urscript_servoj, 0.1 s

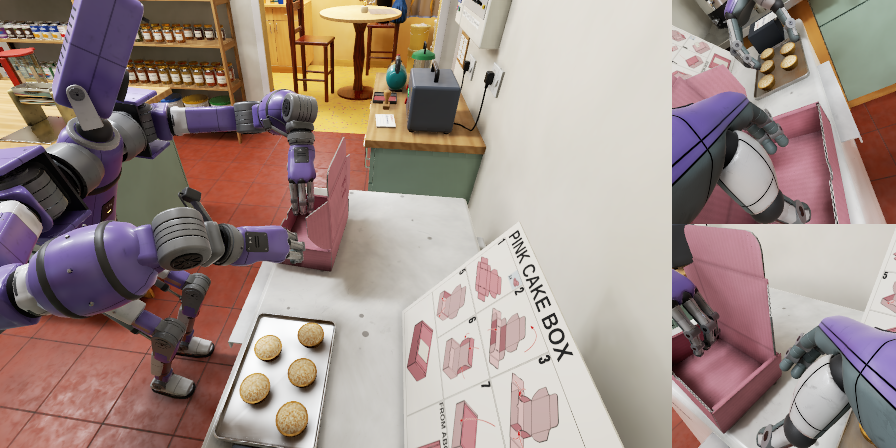R joints 133 63 -88 90 117 -55 16, 586 -201 135, -15 54 -83, 95 30 3, 64, tips 15 7 124, 21 86 125, 4 86 125, -13 86 121. L joints 120 24 -64 75 97 -79 -25, 591 5 109, -4 -1 -100, -25 97 -1, 63, tips 15 -8 124, 21 -86 125, 4 -86 125, -13 -86 122. Torso joints 295. Base. Camera 777 -663 593, -10 77 -63, 99 13 0
servoj([2.3243, 1.0964, -1.5392, 1.5795, 2.0482, -0.9538, 0.2824]) # right
rq_move(86) # right
set_thumb([0.015, 0.007, 0.124]) # right
set_index([0.021, 0.086, 0.125]) # right
set_middle([0.004, 0.086, 0.125]) # right
set_ring([-0.013, 0.086, 0.121]) # right
servoj([2.0975, 0.4119, -1.1203, 1.3042, 1.6967, -1.3792, -0.4337]) # left
rq_move(87) # left
set_thumb([0.015, -0.008, 0.124]) # left
set_index([0.021, -0.086, 0.125]) # left
set_middle([0.004, -0.086, 0.125]) # left
set_ring([-0.013, -0.086, 0.122]) # left
set_torso([0.295])
set_base([0.000, 0.000, 0.0000])

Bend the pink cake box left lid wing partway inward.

servoj([2.3538, 1.0067, -1.5372, 1.5936, 2.0123, -1.0524, 0.1259]) # right
rq_move(87) # right
set_thumb([0.016, 0.007, 0.124]) # right
servoj([2.0719, 0.6191, -1.0814, 1.4589, 1.7258, -1.3711, -0.1900]) # left
set_middle([0.004, -0.085, 0.125]) # left
set_base([0.000, 0.000, -0.0001])
